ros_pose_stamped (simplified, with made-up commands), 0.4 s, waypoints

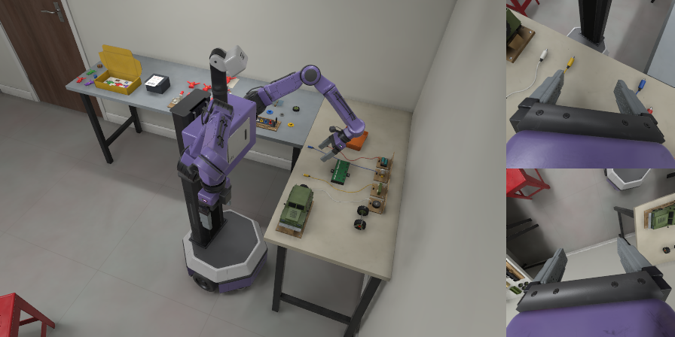R 354 -476 1262, 0 0 -100, 0 100 0, 94. L 418 339 886, -56 -37 -74, -46 88 -9, 94. Base. Camera 785 -1008 2134, -35 61 -71, 87 50 0
right_pose: {position: {x: 0.3539, y: -0.4759, z: 1.2619}, orientation: {x: 0.000, y: 1.000, z: 0.000, w: 0.000}}
right_gripper: {position: 0.0940}
left_pose: {position: {x: 0.4179, y: 0.3392, z: 0.8864}, orientation: {x: 0.208, y: -0.909, z: 0.126, w: 0.338}}
left_gripper: {position: 0.0940}
base: {forward: 0.0000, left: 0.0000, turn_left: 0.000}

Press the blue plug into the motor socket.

right_pose: {position: {x: 0.3538, y: -0.4760, z: 1.2619}, orientation: {x: 0.000, y: 1.000, z: 0.000, w: 0.000}}
left_pose: {position: {x: 0.3574, y: 0.4603, z: 0.8888}, orientation: {x: 0.024, y: -0.894, z: 0.013, w: 0.446}}
base: {forward: -0.0001, left: 0.0000, turn_left: 0.000}
